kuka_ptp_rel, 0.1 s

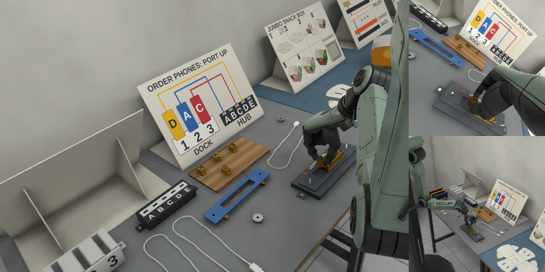R joints 79 -2 107 27 -88 -56, 253 -371 73, -9 3 -100, 94 -32 -10, 7, tips 20 38 149, 21 74 150, 8 55 75, -13 51 68. Torso joints 752. Base. Camera 115 357 660, 48 -68 -56, -86 -49 -14

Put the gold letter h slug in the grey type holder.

GRIP(0.0)
